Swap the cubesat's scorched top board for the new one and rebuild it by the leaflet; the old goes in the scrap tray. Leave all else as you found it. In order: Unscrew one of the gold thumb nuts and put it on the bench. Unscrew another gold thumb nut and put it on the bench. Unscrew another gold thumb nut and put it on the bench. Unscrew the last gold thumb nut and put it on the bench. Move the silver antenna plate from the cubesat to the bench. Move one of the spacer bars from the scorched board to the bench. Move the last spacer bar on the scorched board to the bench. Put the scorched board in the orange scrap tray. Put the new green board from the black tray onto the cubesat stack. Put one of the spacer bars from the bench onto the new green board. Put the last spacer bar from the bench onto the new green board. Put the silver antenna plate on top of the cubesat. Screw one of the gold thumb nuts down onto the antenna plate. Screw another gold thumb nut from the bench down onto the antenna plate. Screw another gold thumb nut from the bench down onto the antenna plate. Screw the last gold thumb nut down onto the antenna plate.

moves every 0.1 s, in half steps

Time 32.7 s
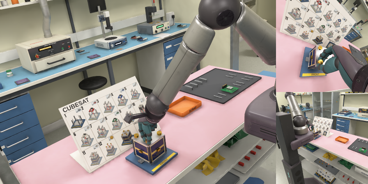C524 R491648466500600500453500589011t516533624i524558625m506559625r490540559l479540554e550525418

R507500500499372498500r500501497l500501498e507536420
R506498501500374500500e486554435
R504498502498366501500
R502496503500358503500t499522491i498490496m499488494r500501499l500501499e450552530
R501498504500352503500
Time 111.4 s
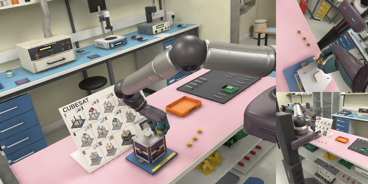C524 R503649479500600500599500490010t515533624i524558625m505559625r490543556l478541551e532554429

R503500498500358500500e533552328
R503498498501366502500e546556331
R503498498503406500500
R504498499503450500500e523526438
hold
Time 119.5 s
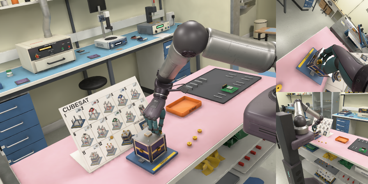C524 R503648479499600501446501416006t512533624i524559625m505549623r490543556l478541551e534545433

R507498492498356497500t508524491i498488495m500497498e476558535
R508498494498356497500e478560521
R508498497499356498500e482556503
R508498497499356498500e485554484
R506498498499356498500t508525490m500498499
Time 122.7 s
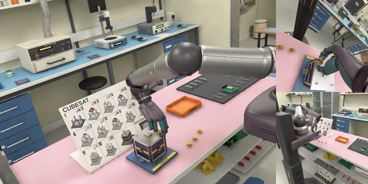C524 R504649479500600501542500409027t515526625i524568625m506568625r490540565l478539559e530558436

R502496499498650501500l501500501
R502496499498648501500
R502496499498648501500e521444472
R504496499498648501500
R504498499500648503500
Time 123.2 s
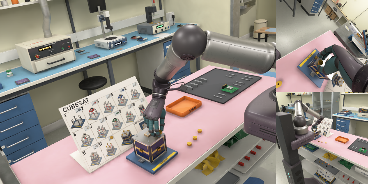C524 R504648479501600500438500421027t515526625i524568625m506568625r490540566l479539559e534546434

R504498499501648502500e536448421
R504498499501648502500
R504496499500648500500e548460394
R504498505500650500500
R504500502500644500500
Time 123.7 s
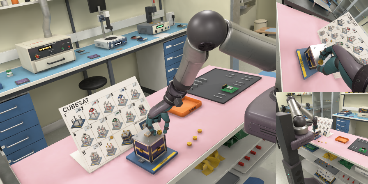C524 R504648479500600499402501519027t515526625i524568625m506568625r490540566l479539559e543536416

R504498499503640500500
R503498498503636500500
R502496499503636500500
R499496498503638500500
R500496497502642499500e484496549
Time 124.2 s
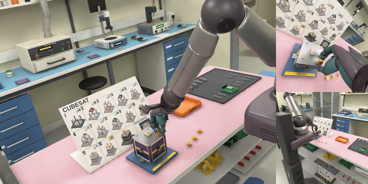C524 R504648480499600500465499594027t515526625i524568625m506568625r490540566l479539559e550526414

R501498494499644498500
R502500496499646498500
R500500497499648498500
R499500498497648500500
R499500498497648500500
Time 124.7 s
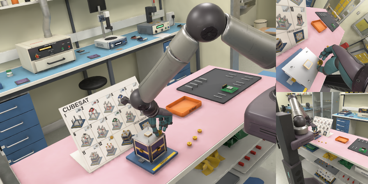C524 R504648480500600501567499575027t515526625i524568625m506568625r490540566l479539559e541534424

R500500500497646500500
R500498500497616500500
R500498500497570500500
R500498500
hold
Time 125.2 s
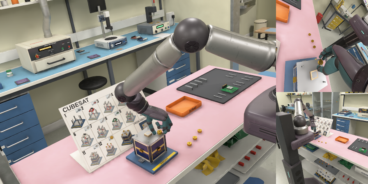C524 R504648479500600500599500510027t515526625i524568625m506568625r490540566l479539559e535543436

hold
hold
hold
hold
R501498502
hold
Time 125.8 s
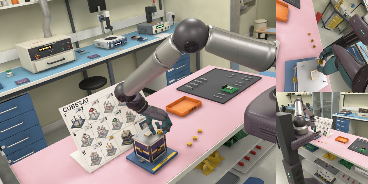C524 R503648480500600500600500510027t515526625i524568625m506568625r490540566l479539559e535543436

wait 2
Rt500502500i500499500m500499500
Rt500505500i500495500m500496500
R503498500500498500500t500505500
Rt500505500i500495500m500496500
R504498499500496500500t500505500i500495500m500496500
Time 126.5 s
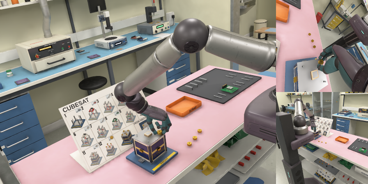C524 R503648480500600500599500511018t515531625i524563625m506564625r490540566l479539559e535543436

R504498499501496502500t500505500i500495500m500496500
R504498499501492502500t500500499i500495500m500501500
R503498500500484500500i500494500m500501500
R502498499500472500500t501508498i499497499m500497499
R503498498500450500500t501518495i498495497m500492497r500500497l500500498
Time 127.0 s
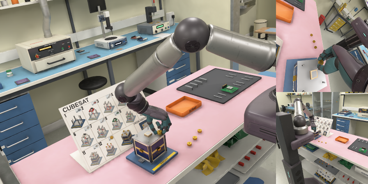C524 R503648480500600500598500519014t515531624i524557626m506563625r490540566l479539559e535542434

R503498498500426500500
R506498498500398500500t501517495i498493497m500492497r500500497l501500497e530456447
R506498498502376499500t500519494i499491497m500492497r500500497l501500497
R506496498503362500500t500521492i499490496m499491496r500500497
R507498500503356500500t500524491i498489496m499490496r500500497l500500498
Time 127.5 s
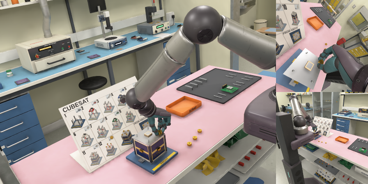C524 R503648480500600500559500581011t517534625i524558625m506561625r490540561l479539555e542533423

R507498500500356500500t500525490r500500497l500500498
R508498501502356499500l500500498
R508498501502358499500t499525490r500501497l500501498
R511498502500360500500
R511498502500360500500t497524490i499492497l500501499
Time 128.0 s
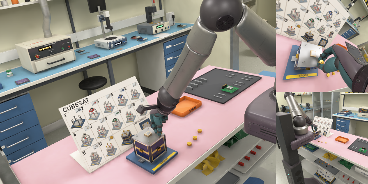C524 R503648479500600500458500591009t518534624i523556624m505560624r490540558l479540553e550526414

R511498504500360500500e471552474
R509498506500358500500t495524490r499501499l500501499e455554516
R506498508501356502500e446546561
R507498510500356503500e444542589
R506498511500356503500t495523491r500502499l500501499e448542601
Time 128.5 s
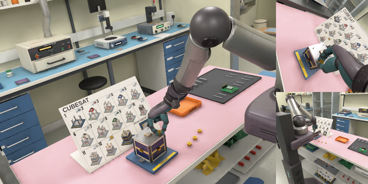C524 R504648479501600500400501508008t518535624i524556625m505561625r490541556l478541551e542535418

R503498510498356501500e454546599
R503498510498356501500e460550590
R500498510498358501500t494523490i498492497e465556576
R500498510498358501500e470558563
R499498508500356500500e475560546
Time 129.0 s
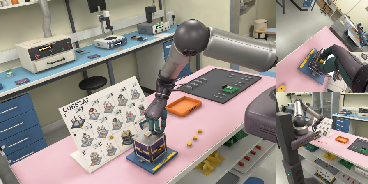C524 R505648479500600500444500417009t518536624i524557625m505561625r490543556l478542551e534546436

R498498507500356500500t493522491m500489495
R495498504500356500500
R495498504500356500500
R496498501500356500500
R496498498500356500500
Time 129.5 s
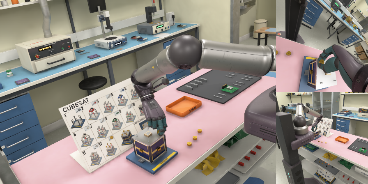C524 R504648480500600501545500411009t514536624i524556624m506563625r490543556l478542551e530556438

R498498497499356498500t497521491i498493497m500486494e496536435
R496498495499356498500
R498498494499354498500e512526393
R500496493500354500500t498522491i499495498
R502494493500354500500
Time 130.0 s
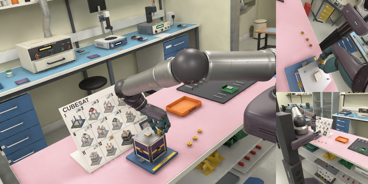C524 R503648481500600500600500496009t513535624i523555624m506563625r490543556l478542551e532561420

R504492492502360499500e548504364
R505492494502398499500e541516392
R506492495503444498500e527520432
Re509512476
Rt500522491m499485493
